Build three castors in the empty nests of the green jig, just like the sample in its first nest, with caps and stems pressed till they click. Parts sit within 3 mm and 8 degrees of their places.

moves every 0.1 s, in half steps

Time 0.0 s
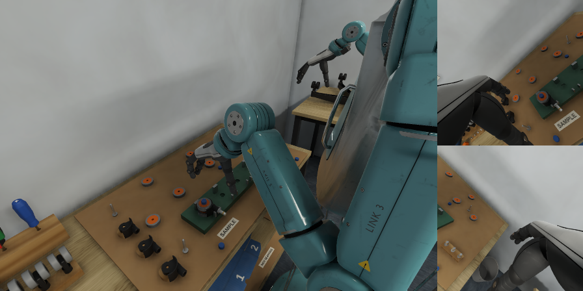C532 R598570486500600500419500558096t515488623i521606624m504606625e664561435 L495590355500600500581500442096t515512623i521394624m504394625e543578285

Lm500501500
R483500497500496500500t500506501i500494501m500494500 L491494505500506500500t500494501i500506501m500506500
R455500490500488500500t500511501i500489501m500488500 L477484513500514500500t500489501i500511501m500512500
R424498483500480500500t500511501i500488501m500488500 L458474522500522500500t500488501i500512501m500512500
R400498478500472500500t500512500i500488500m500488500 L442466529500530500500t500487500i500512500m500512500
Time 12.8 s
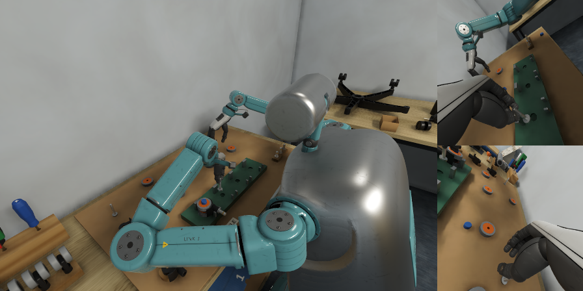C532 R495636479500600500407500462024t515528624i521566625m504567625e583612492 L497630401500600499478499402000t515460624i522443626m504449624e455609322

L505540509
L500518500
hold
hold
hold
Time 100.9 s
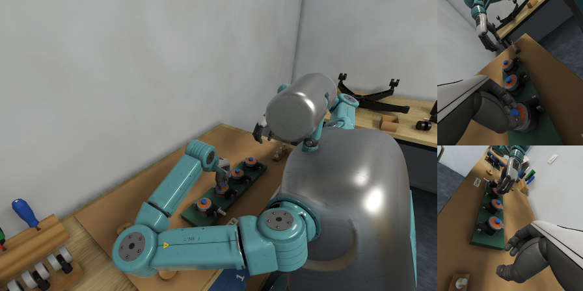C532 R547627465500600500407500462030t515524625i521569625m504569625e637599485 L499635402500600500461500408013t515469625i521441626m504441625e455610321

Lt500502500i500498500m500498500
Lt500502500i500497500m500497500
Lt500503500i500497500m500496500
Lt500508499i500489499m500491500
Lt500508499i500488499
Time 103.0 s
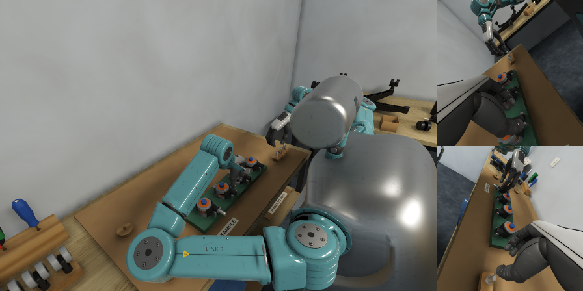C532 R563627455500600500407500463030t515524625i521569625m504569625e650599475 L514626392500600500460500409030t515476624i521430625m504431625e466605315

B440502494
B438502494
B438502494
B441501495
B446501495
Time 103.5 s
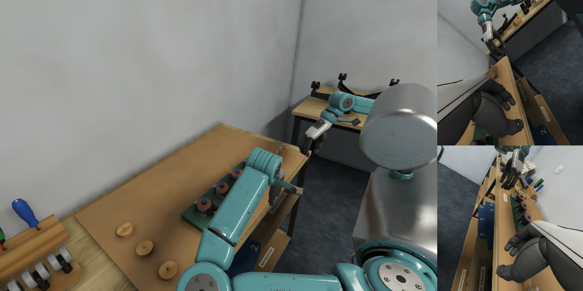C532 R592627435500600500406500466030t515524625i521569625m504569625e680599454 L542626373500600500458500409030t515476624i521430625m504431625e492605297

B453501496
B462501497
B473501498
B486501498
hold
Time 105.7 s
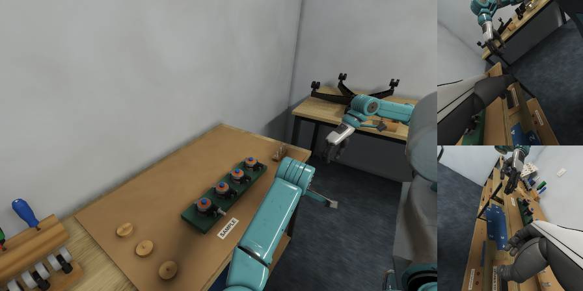C532 R605627426500600500406500467030t515524625i521569625m504569625e696599442 L554626364500600500457500410000t552416588i517407627m503417623e506605287

Lt470539493i501546497m503539455
Lt480523493
Lt490511496i500503499m500502492
Lt495503497m500500495
R491500508t500502500i500499500m500499500 L490500507501498499500i500502500
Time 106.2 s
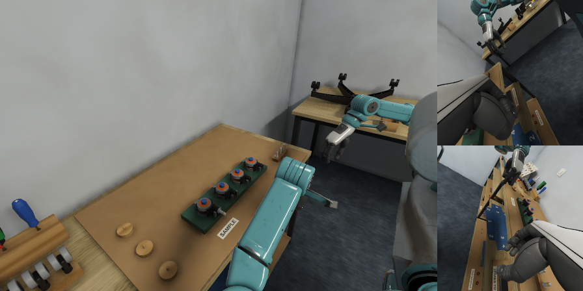C532 R605627426500600500406500467030t515524625i521569625m504569625e696599442 L554626364500600500457500410000t523454582i517451625m506457577e506605287

R471500524t500506499i500497499m500498499 L470498517504494499500t498502498i500501500
R447502546499498501500t500502500i500499500m500499500 L448498532507488496500
R430504562t500504499i500497500m500498500 L429500544512482495500
R419506572499498501500t500499500i500501500m500501500 L416500550513480493500
R415508573500498503500i500500501m500499500 L412500552513480493500
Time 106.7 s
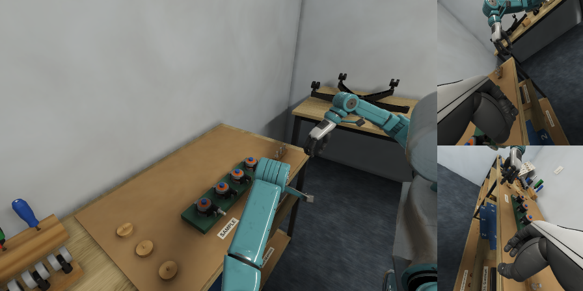C532 R591627438499600499406499465024t515528624i521567625m504567625e677611449 L540626373504600507468508406000t521456580i517452625m506456575e507608285

R415510573i500501500 L412500555516480494500
R415512573501498501500e406514510 L413500553516478494500e501510507
R416518572500498503500e411506506 L413502553514478495500e502506511
R421524570500498503500 L413504553514480495500
R435530560 L412508555514480495500
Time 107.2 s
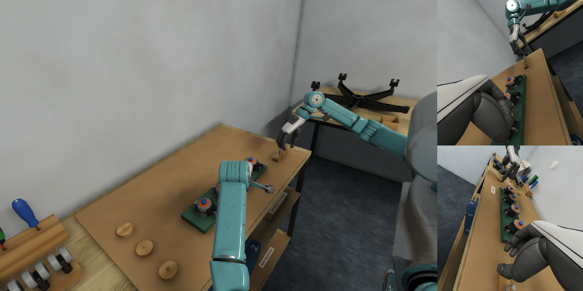C532 R569631457498600497407497463025t515527624i521567625m504567625e652615451 L517626388507597521487522403000t521456580i517452625m506456575e507611288

R454534542 L412512555514478495500
R474530524501500501500 L420516549513480493500
L436526540512482495500
R497504503 L456528527509486498500
R500500500501500501500 L481522512
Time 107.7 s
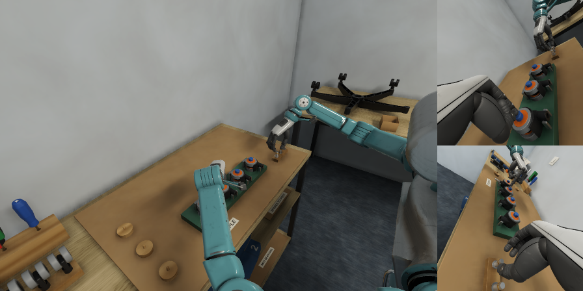C532 R563637463497600497407496463025t515527624i521567625m504567625e645616450 L498632400508594532504532405000t521456580i517452625m506456575e509616295

L497516503503498500500
L502524496
L500532494
L502538496
L502542496
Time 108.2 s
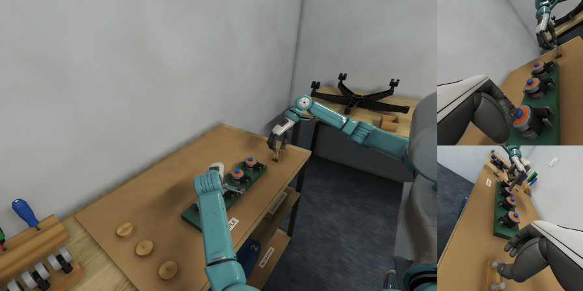C532 R563637463497600498407496463025t515527624i521567625m504567625e646616450 L498633400508593536505535407000t521456580i517450625m506456575e509618294

Le500506494
Li501504499
hold
Li501505498
Li501506498
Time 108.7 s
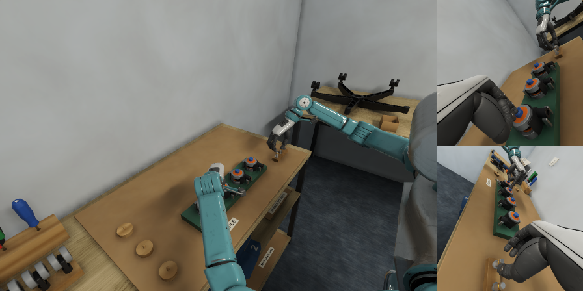C532 R563637462497600498407496463025t515527624i521567625m504567625e646616450 L498633400507593537505536407000t521456580i517449626m506456575e509618293

Li501507498
R497502503 Li501506498
R494502505 Li501507498
hold
Li501507498
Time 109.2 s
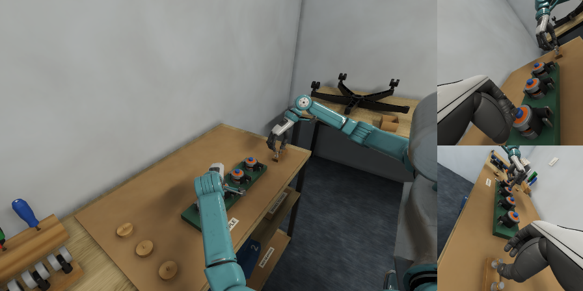C532 R562637463497600498407496463025t515527624i521567625m504567625e645616450 L498634400507593537505536407000t521456580i517450625m506456575e509618293

hold
hold
Li501507498
R499506501t500503500i500497500m500496500
R497522500t500504500i500496500m500495500 L501538499i501505498
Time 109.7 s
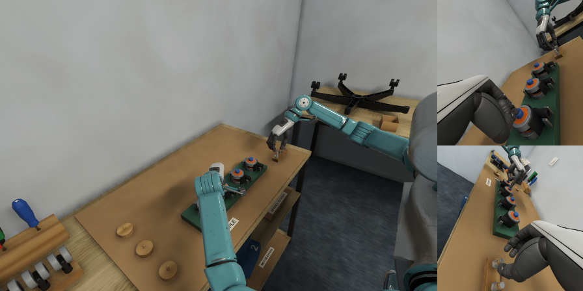C532 R563638463497600498407496463023t515528624i521566625m504565625e645616450 L498633400507593537505536407000t521456580i517451625m506456575e509618293

R497536500m500495500 L500536500i501507497
R497534500t500503500i500496500m500495500 L500534500
R499522501t500503500i500496500m500495500 L500532500i501508497
R499510501t500503500i500496500m500495500 L501530499
Rt500503500i500496500m500495500 L501528499i501508497
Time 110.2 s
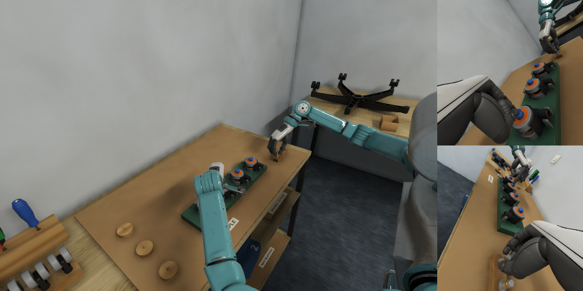C532 R563643463497600498407496463011t515533624i521560625m504557625e647619450 L498633400508593536505536407000t521456580i517453624m506456575e509617294

Rt500503500i500496500m500495500 Li501507497
Rt500503500i500496500m500495500 Li501505498
Rt500504500i500495500m500496500 L500528497
Rt500499500i500495500m500499499 Li501506498
Rt500501500i500499500m500499499
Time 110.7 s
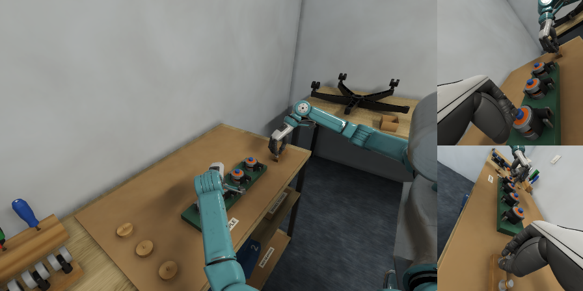C532 R563643463497600498407496463005t515534625i522555626m504553625e647619450 L498633400508593536505535407000t521456580i517452625m506456575e509617294

Rt500505499i499498499m500498499 Li501506498
Rt500508498
R497496500i500497498m500497499
R497476500
R496458496501498501500i500496499
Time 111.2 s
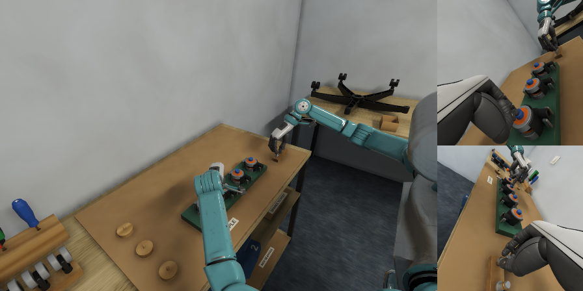C532 R562640463497600498407496463002t515536624i522555625m504552625e646618450 L498633400508593535505535407000t521456580i517453624m506456575e509617294

R491454481514492506500
R484462465525488509500
R478472452531484513500 Li501504498
R472480444531484513500
R471488439529484514500
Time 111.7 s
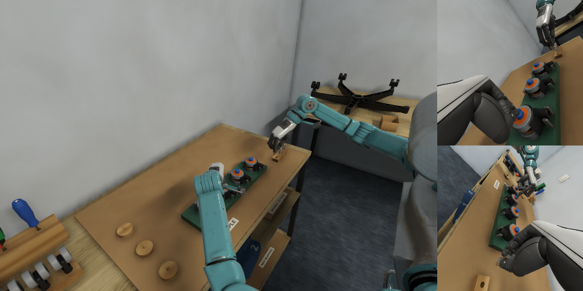C532 R557631452486597520413497451002t515536624i521555626m504552625e646617450 L497633400508593535505535407000t521456580i518454624m506456575e509617294

R470492438531482515500e497500500 Li500503499
R470496438532482514500
R470496438532484514500
R470500438531484513500 Li500503499
R471504439531482513500 Li500503499
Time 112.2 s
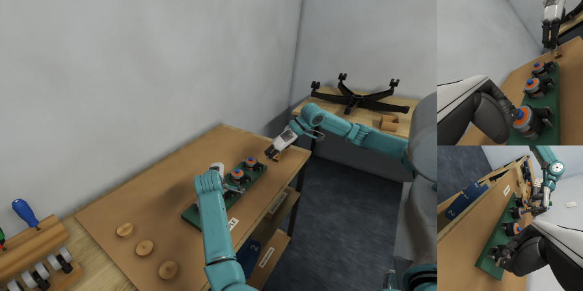C532 R549629436469584544421503438002t515536624i521555626m504552625e643618450 L498633400508593535505535407000t521456580i517453624m506456575e509617294

R471504439531482515500
R470506441531482515500
R470508441531484513500 Li500503499
R470508441531484513500
R470510441532484514500
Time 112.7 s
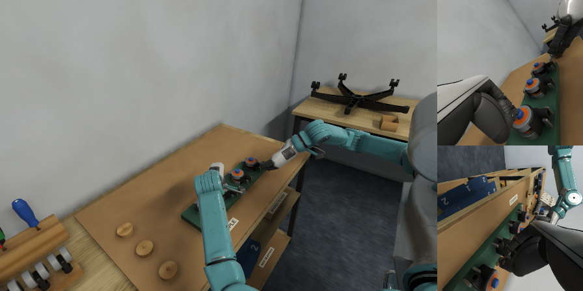C532 R541630421451564559431513429002t515536624i521555626m504552625e635621447 L498633400508593535505535407000t521456580i517452624m506456575e509617294

R470512441532482514500
R468514442532482514500
R468516442532484514500
R470518444532484514500
R468520445532482514500
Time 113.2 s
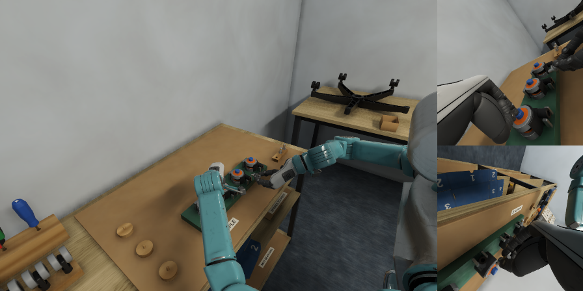C532 R533632405435537566440527425002t515536624i521555626m504552625e625626441 L498633400508593535505535407000t521456580i517452625m506456575e509617294

R468524448531482513500
R467528449531484513500
R468532451532484514500
R468538456532482514500e480520478
R471548469531484513500e491520484
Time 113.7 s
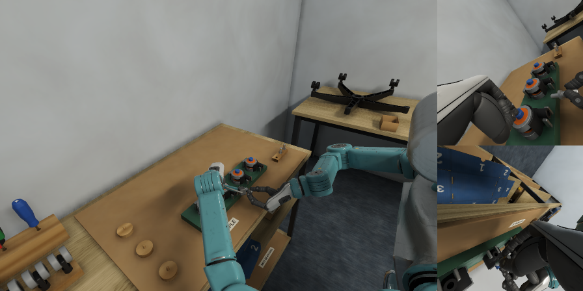C532 R524639392422510562447541426002t515536624i521555626m504552625e618632435 L498633400508593535505535407000t521456580i517452625m506456575e509617294

R475548485526486511500 Li500503498
R479532498515490508500
R484516506 Li500502499
R491506508 Li500502498
R496502504501500499500
